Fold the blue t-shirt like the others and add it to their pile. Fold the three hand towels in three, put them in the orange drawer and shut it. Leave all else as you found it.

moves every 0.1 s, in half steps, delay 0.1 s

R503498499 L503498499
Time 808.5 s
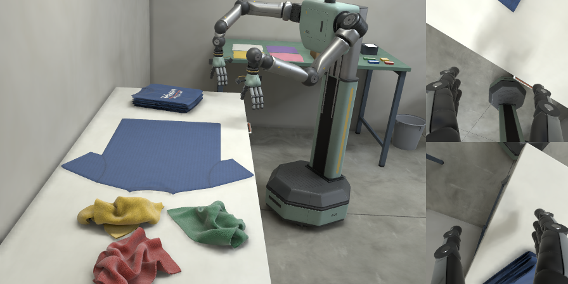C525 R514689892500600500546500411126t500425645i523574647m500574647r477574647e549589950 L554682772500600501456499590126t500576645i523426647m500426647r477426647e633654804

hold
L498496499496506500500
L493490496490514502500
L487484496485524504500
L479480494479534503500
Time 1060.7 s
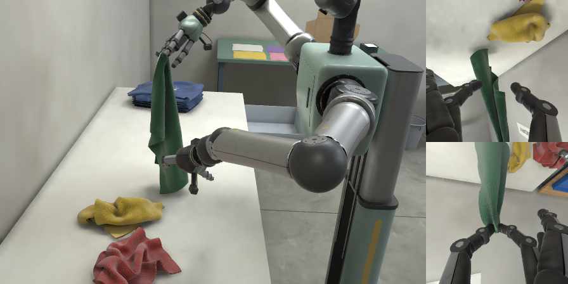C525 R464583595430567476532500405001t500488644i523578645m500507646r477582644e544547678 L480652533461558572408472472050t500534645i523397629m500467646r477399631e549589420

hold
hold
hold
hold
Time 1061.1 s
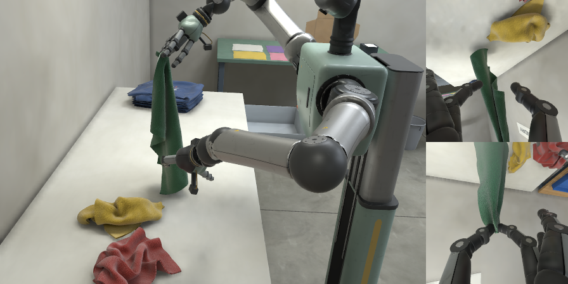C525 R464583595430567476532500405001t500488644i523578645m500507646r477582644e544547678 L480652533461558572408472472050t500534645i523397629m500467646r477399631e549589420

hold
hold
hold
hold
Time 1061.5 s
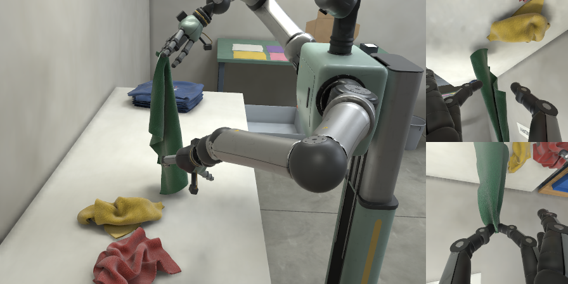C525 R464583595430567476532500405001t500488644i523578645m500507646r477582644e544547678 L480652533461558572408472472050t500534645i523397629m500467646r477399631e549589420

hold
hold
hold
hold
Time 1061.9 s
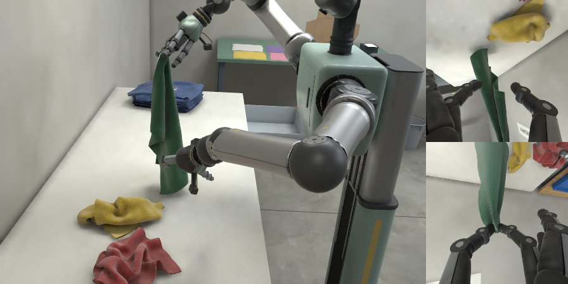C525 R464583595430567476532500405001t500488644i523578645m500507646r477582644e544547678 L480652533461558572408472472050t500534645i523397629m500467646r477399631e549589420

hold
hold
hold
hold
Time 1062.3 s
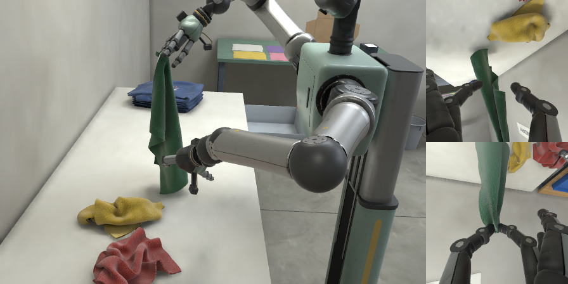C525 R464583595430567476532500405001t500488644i523578645m500507646r477582644e544547678 L480652533461558572408472472050t500534645i523397629m500467646r477399631e549589420

hold
hold
hold
hold
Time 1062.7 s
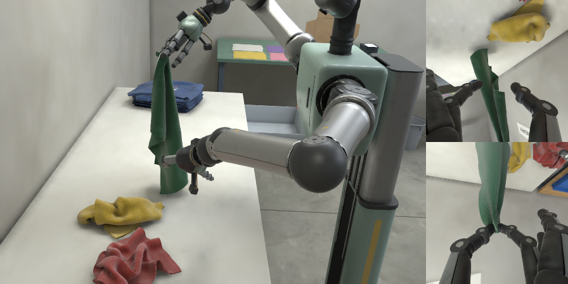C525 R464583595430567476532500405001t500488644i523578645m500507646r477582644e544547678 L480652533461558572408472472050t500534645i523397629m500467646r477399631e549589420

hold
hold
hold
hold
